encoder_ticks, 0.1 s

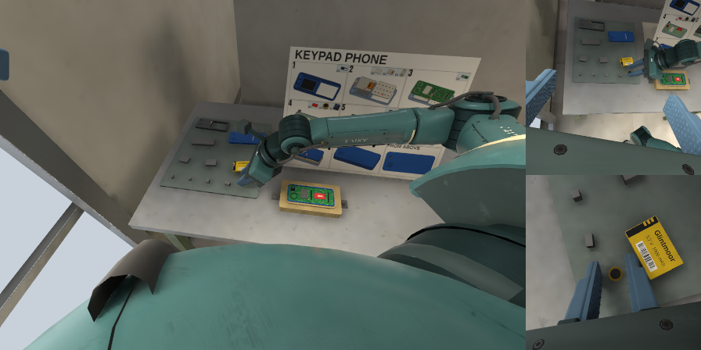R joints 59 57 -83 119 -123 49 16, 438 -134 27, 36 43 -83, 77 -64 0, 25. L joints 82 34 -20 130 -88 110 42, 350 115 419, 50 -53 -68, -71 -70 3, 110. Torso joints 415. Base. Head -25 52. Camera 97 -32 486, 56 -26 -79, -42 -91 0
2725,2697,1109,3404,653,2608,2235,25,2976,2432,1815,3526,1047,3304,2524,110,415,0,0,2048,1764,2640

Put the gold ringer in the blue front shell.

2718,2694,1107,3399,646,2601,2235,25,2977,2432,1815,3527,1047,3304,2524,110,415,0,0,2048,1764,2640
